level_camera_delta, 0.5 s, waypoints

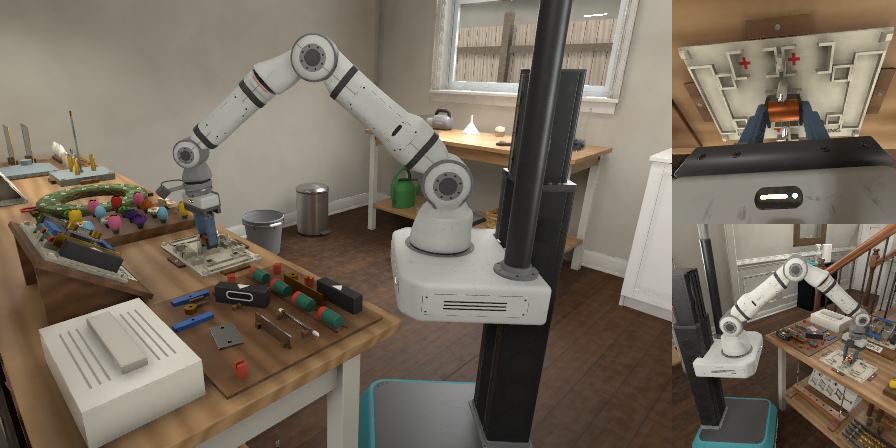R -329 422 1088, 8 100 2, -67 4 74, 43. Base. Camera 459, 0 33 94, 100 0 0

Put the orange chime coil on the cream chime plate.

R501507500498500509490 B500500500
